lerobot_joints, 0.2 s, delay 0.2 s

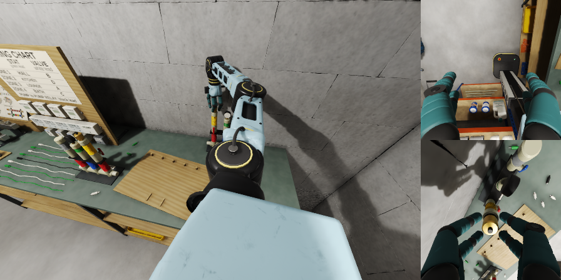R joints 82 96 -74 46 -96 96 5, 239 -765 315, -1 -1 -100, -57 82 0, 28, tips 18 -22 131, 19 22 131, -19 22 131, -19 -22 131. L joints 132 78 -95 134 -57 109 -28, 292 258 446, 0 0 -100, 0 -100 0, 112, tips 19 66 131, 19 -66 131, -19 -66 131, -19 66 131. Torso joints 831. Base. Head -74 43. Camera 74 -82 716, 20 -71 -68, -96 -27 0
{"right_j1.pos": 81.8, "right_j2.pos": 96.3, "right_j3.pos": -74.2, "right_j4.pos": 46.2, "right_j5.pos": -95.6, "right_j6.pos": 96.1, "right_j7.pos": 4.8, "right_grip.pos": 25, "right_thumb_x.pos": 18.3, "right_thumb_y.pos": -22.2, "right_thumb_z.pos": 131.1, "right_index_x.pos": 18.6, "right_index_y.pos": 21.9, "right_index_z.pos": 131.3, "right_middle_x.pos": -18.6, "right_middle_y.pos": 21.8, "right_middle_z.pos": 131.2, "right_ring_x.pos": -18.6, "right_ring_y.pos": -21.6, "right_ring_z.pos": 130.7, "left_j1.pos": 131.9, "left_j2.pos": 77.8, "left_j3.pos": -94.8, "left_j4.pos": 134.4, "left_j5.pos": -57.2, "left_j6.pos": 108.8, "left_j7.pos": -28.2, "left_grip.pos": 100, "left_thumb_x.pos": 18.6, "left_thumb_y.pos": 66.1, "left_thumb_z.pos": 131.0, "left_index_x.pos": 18.6, "left_index_y.pos": -66.1, "left_index_z.pos": 131.0, "left_middle_x.pos": -18.6, "left_middle_y.pos": -66.1, "left_middle_z.pos": 131.0, "left_ring_x.pos": -18.6, "left_ring_y.pos": 66.1, "left_ring_z.pos": 131.0, "t1.pos": 830.5, "forward.pos": 0.0, "left.pos": 0.0, "turn_left.pos": 0.0, "pan.pos": -74.5, "tilt.pos": 42.8}

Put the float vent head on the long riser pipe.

{"right_j1.pos": 86.4, "right_j2.pos": 103.7, "right_j3.pos": -69.9, "right_j4.pos": 64.2, "right_j5.pos": -97.5, "right_j6.pos": 105.6, "right_j7.pos": 14.5, "right_grip.pos": 53, "right_thumb_x.pos": 18.3, "right_thumb_y.pos": -38.1, "right_thumb_z.pos": 131.1, "right_index_x.pos": 18.6, "right_index_y.pos": 37.9, "right_index_z.pos": 131.3, "right_middle_x.pos": -18.6, "right_middle_y.pos": 37.7, "right_middle_z.pos": 131.2, "right_ring_x.pos": -18.6, "right_ring_y.pos": -38.0, "right_ring_z.pos": 131.2, "left_j1.pos": 132.1, "left_j2.pos": 77.8, "left_j3.pos": -94.7, "left_j4.pos": 134.3, "left_j5.pos": -56.9, "left_j6.pos": 109.0, "left_j7.pos": -28.1, "left_grip.pos": 100, "left_thumb_x.pos": 18.6, "left_thumb_y.pos": 66.1, "left_thumb_z.pos": 131.0, "left_index_x.pos": 18.6, "left_index_y.pos": -66.1, "left_index_z.pos": 131.0, "left_middle_x.pos": -18.6, "left_middle_y.pos": -66.1, "left_middle_z.pos": 131.0, "left_ring_x.pos": -18.6, "left_ring_y.pos": 66.1, "left_ring_z.pos": 131.0, "t1.pos": 828.9, "forward.pos": 0.1, "left.pos": 0.0, "turn_left.pos": 0.0, "pan.pos": -74.3, "tilt.pos": 42.8}
